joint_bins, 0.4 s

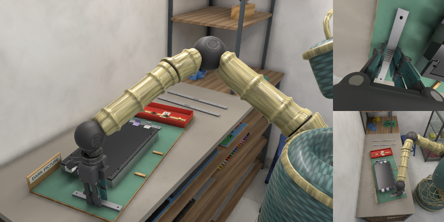R joints 120 3 65 94 -59 -68 65, 659 217 30, 0 0 -100, 22 -97 0, 19. Torso joints 432. Camera 29 712 741, 52 -72 -46, -80 -59 1

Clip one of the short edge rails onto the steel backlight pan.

130 128 129 127 130 126 127 0 128
